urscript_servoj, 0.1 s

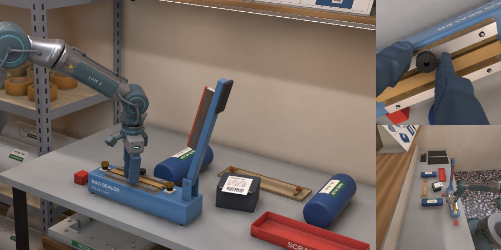R joints 52 25 98 8 58 -3, 392 -410 98, 9 8 -99, 79 60 12, 32. Torso joints 19. Base. Camera -1103 -1044 854, 90 27 -34, 31 -95 4
servoj([0.9034, 0.4390, 1.7042, 0.1464, 1.0073, -0.0559])
rq_move(164)
set_torso([0.019])
set_base([0.000, 0.000, 0.0000])

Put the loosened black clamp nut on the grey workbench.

servoj([0.8984, 0.4176, 1.7379, 0.1312, 0.9253, 0.4745])
